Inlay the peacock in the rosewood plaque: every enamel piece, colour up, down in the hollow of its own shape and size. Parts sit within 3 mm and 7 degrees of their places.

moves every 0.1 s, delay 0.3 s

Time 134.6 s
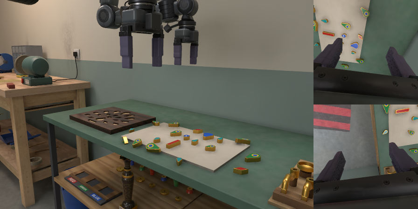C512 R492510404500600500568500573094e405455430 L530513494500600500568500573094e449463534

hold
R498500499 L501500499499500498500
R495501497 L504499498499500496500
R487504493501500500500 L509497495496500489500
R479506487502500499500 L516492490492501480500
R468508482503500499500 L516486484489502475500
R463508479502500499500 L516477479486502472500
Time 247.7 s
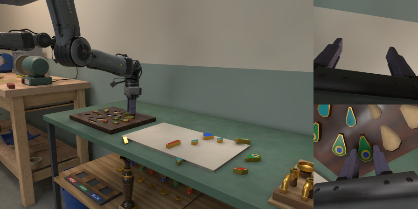C512 R471574533497600499462500593032e431501455 L399497593569517570429496571094e307488482

hold
R500501500500500500510
R500501500500500500507
hold
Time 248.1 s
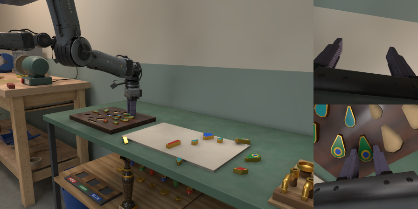C512 R471576533496600499462499593032e432501455 L399497593569517570429496571094e307488482

hold
hold
hold
R500497500
R500492500
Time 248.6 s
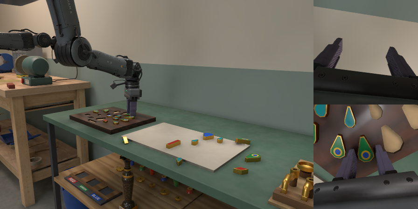C512 R471576533496600499462499593039e432501455 L399497593569517570429496571094e307488482

R501488498
R505485494500499499500
R513485483500498499500
R524489469500497499500
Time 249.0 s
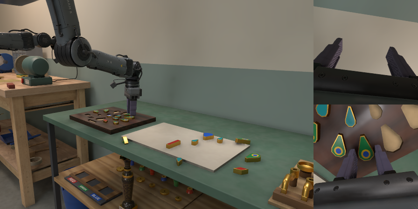C512 R471574533496600499462499593039e431501455 L399497593569517570429496571094e307488482

R532494458500496499500
R537497451500495499500
R539499449500495499500
R539500449500495499500
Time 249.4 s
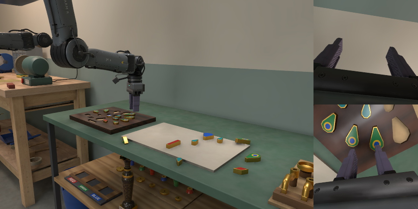C512 R477568525498600499460500591039e430502450 L399497593569517570429496571094e307488482

R539501449500495499500
R539500449500495499500
R539500450500495500500
R540500450500495500500
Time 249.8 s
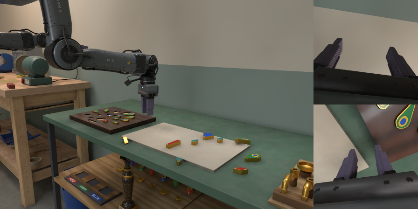C512 R493568502499600500453500588039e428503442 L399497593569517570429496571094e307488482

R539500450500495499500
R539501449499495499500
R538503450499495500500e530495491
R536504454500495500500e532494488
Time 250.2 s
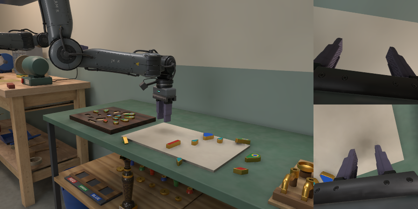C512 R511568479499600500446499584039e431503441 L399497593569517570429496571094e307488482

R530504461500496500500
R522505471
R514504481500499500500
R508503489
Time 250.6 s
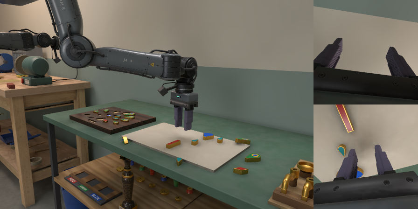C512 R527569457500600500439500579039e443501437 L399497593569517570429496571094e307488482

R503502496499499499500
hold
R499501500500500500500
R500500500
